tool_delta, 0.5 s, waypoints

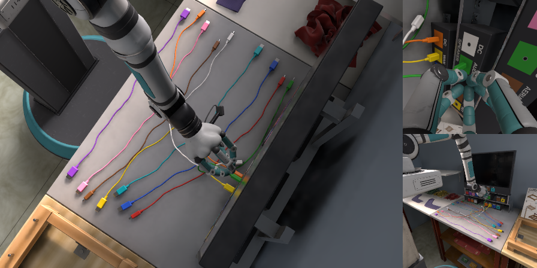R 76 1099 157, 61 57 -56, -6 -67 -74, 13, tips 0 -21 146, 7 -6 143, 8 10 145, -7 6 145, -19 -2 146. Base. Camera 1274, 1 98 22, 100 -1 0

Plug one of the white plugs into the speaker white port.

R458440325534491488519t500497502i515499503m505509502r493513501l497495501 B500500500
